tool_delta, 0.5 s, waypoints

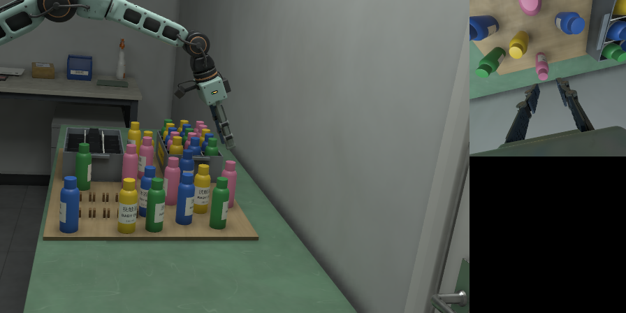R 21 398 1546, 39 91 13, -28 -2 96, 44. Base. Camera 609, 3 28 96, 99 -11 0

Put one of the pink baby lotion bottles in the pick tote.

R498490524502498505500 B500500500
